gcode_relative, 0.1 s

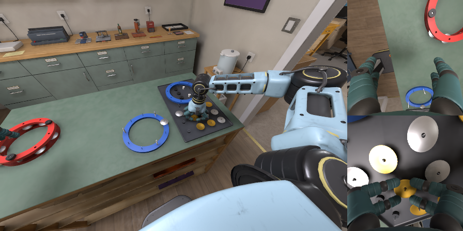R 431 -314 5, 0 0 -100, -57 -82 0, 15, tips 19 -16 107, 19 15 107, -19 15 107, -19 -15 107. L 436 343 199, 0 0 -100, 98 -21 0, 112, tips 19 66 131, 19 -66 131, -19 -66 131, -19 66 131. Base. Head -26 49. Camera 122 -34 497, 59 -29 -76, -44 -90 0

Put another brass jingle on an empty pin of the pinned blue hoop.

T1 G91 G1 X0.0 Y-0.1 Z4.2 A0.0 B0.0 C0.0 S10.5
T1 M100 (index) 0.0 -1.4 -0.1
T1 M100 (middle) 0.0 -1.6 -0.5
